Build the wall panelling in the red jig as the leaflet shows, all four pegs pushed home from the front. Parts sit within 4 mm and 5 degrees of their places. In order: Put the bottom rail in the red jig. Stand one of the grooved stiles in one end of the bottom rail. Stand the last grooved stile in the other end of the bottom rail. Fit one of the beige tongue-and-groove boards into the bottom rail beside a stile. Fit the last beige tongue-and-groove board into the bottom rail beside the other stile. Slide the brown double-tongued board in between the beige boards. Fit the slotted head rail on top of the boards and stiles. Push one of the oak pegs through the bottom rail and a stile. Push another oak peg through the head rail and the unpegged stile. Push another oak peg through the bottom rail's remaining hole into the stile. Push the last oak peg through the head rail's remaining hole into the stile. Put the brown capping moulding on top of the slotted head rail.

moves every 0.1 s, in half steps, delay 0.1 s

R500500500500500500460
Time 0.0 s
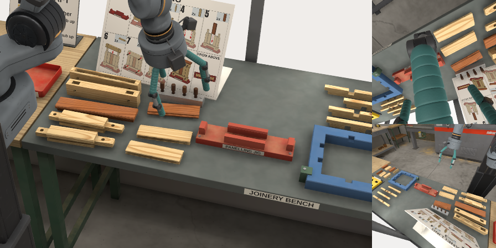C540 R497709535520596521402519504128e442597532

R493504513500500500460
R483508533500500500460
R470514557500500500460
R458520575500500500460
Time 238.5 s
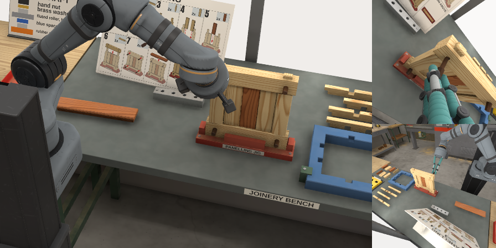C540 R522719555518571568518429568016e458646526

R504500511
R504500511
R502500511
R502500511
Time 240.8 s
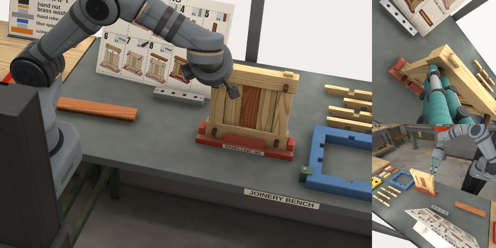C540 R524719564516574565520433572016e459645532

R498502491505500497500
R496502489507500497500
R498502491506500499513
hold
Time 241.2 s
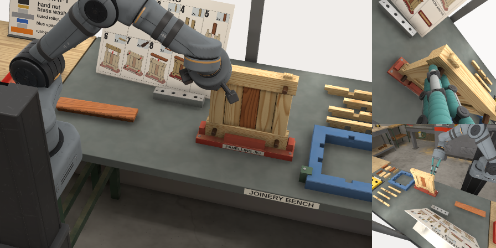C540 R523719562517571568518430569017e459646530

R500500498
hold
hold
hold
R494486480e491500492
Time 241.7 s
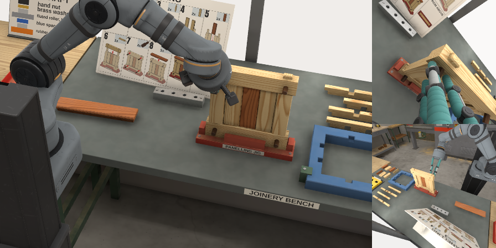C540 R523719562517571568519429568029e459646530

R485472464500500500540
R463462470500500500540
R441462490500500500540
R421480518496504497540
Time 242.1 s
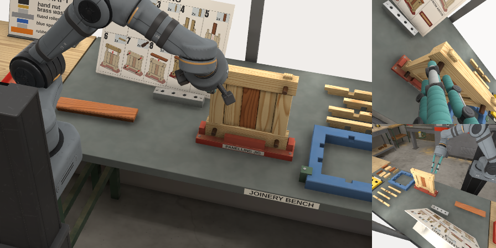C540 R520714557518571568519429568033e455643528

R408502538493508494537e399448536
R405516546489510494500e392444547
R409522547485514493500e384452550
R409528547483516492500e378464548
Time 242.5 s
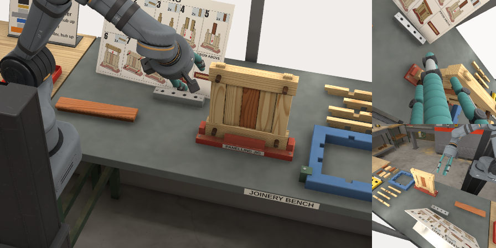C540 R501713563525573564520432570067e433633535

R407532546481518492500
R409534547481520492500
R413536545484520491500e379494494
R423534539484518491500e406498471
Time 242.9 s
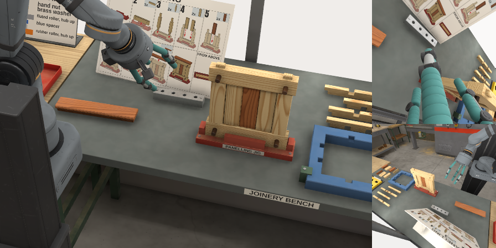C540 R481719573539578549525439576078e405627543

R430530535484518491500e438500465
R439530530486516491500e464506466
R446530526487514493500
R450530523489514494500
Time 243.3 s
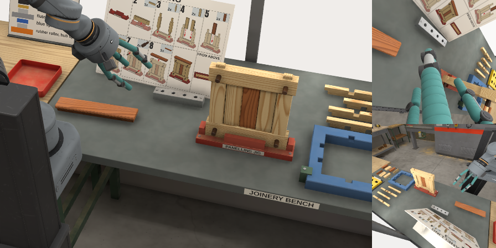C540 R464727582552579533531447579078e389628535

R452528527489514492500
R442534535486516489500
R428544542482522486500
R422554543478524485500
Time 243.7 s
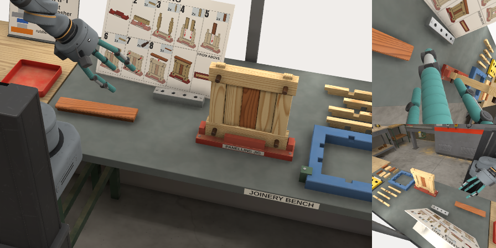C540 R454733587559578521536452580078e388631540

R425558540478524485500
R434562535481524484500
R445568530481522484500
R463560519486516489500
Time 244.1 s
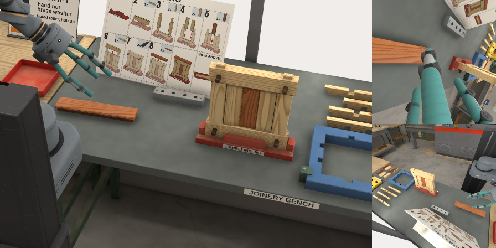C540 R438745596570571496546459579078e381643566

R484546509491510494500
R498524502496506497500
hold
R500500500
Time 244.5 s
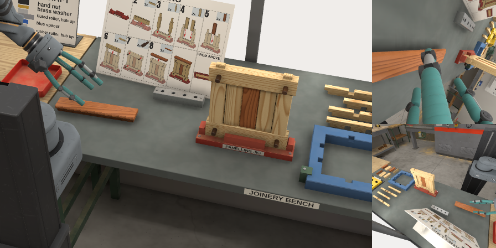C540 R432755598574565483551462577078e377656581

hold
R502502498
R513516497500498502500
R526532495
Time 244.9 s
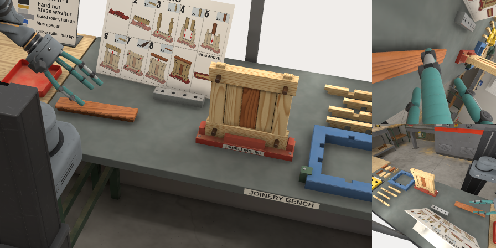C540 R433756598574565484550462577078e378657581

R527540495
R521542496
R513536497
R509532498500498500500
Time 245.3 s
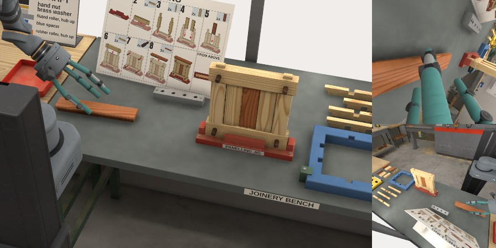C540 R438763597574566484550463578078e381661584

R504520499
hold
hold
R498500500500500500481
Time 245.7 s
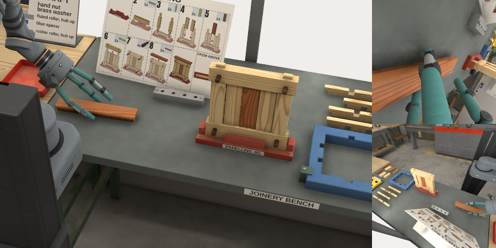C540 R439768597574566484550463578078e382665586

hold
hold
hold
hold
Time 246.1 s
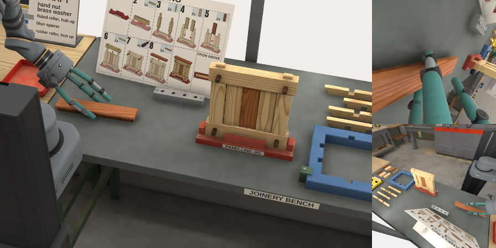C540 R439768597574566484550463578064e382665586

R500500500500500500497
hold
hold
R500496500
R502478500
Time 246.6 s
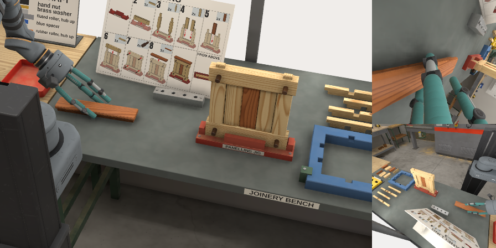C540 R439768597574566484550463578060e382665586

R500454500
R500442500
R500444500
R500466498
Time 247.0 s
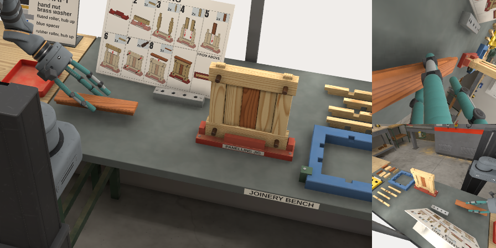C540 R439758597574566485550463578060e382656581

R500488500
hold
hold
R500490480
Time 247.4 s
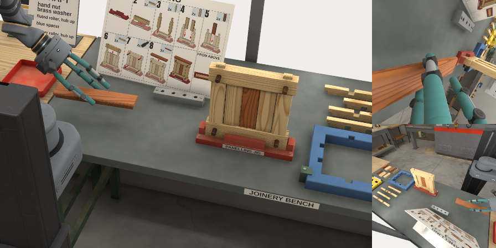C540 R439755597574566484550463578060e382655580

R501478457
R511462437
R523452427500502500500
R539448428
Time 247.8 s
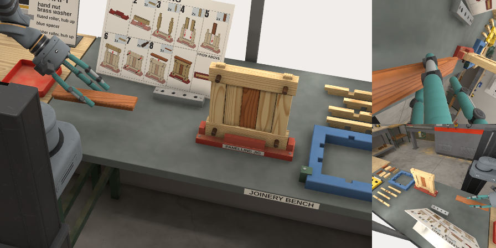C540 R440751589574566485550462578060e382649574

R552446433e525454430
R561444441
R566444446
R571446453
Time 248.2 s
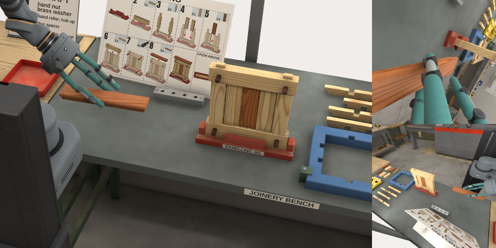C540 R452737573573566485550463578060e389636555

R574446456
R578448459498504498500
R579448463
R580448467
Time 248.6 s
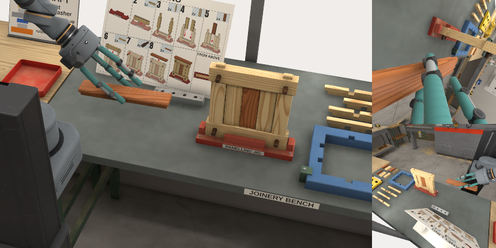C540 R467727565573566484551463578060e392631547

R584448470
R585450473
R586452477500502498500
R588452479
